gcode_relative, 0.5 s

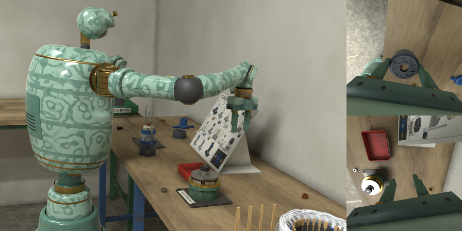R 472 -491 1064, -1 0 -100, 100 -9 -1, 45. L 487 512 1003, 0 1 -100, 96 -26 0, 73. Base. Camera -606 -1556 1412, 57 79 -20, 82 -57 5

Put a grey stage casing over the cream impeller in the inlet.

T2 G91 G1 X24.1 Y-48.8 Z76.6 A0.0 B0.0 C0.0 S66.6
